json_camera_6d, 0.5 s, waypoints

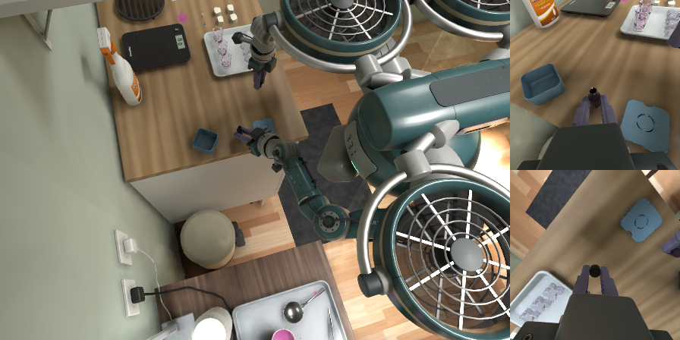R 14 -278 1034, -5 33 94, -58 76 -30, 17. L -45 -118 1030, -56 -31 77, 73 -63 27, 17. Camera 954, 5 -35 -94
{"right": {"position": [0.014, -0.278, 1.034], "rotation": [0.813, 0.561, -0.156, -0.580, 0.758, -0.298], "gripper": 0.017}, "left": {"position": [-0.045, -0.118, 1.030], "rotation": [-0.397, -0.711, -0.581, 0.728, -0.629, 0.273], "gripper": 0.017}}

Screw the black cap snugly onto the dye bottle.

{"right": {"position": [-0.011, -0.225, 0.987], "rotation": [0.958, 0.281, -0.054, -0.282, 0.897, -0.340], "gripper": 0.000}, "left": {"position": [-0.044, -0.121, 1.023], "rotation": [-0.402, -0.714, -0.573, 0.731, -0.627, 0.268], "gripper": 0.000}}
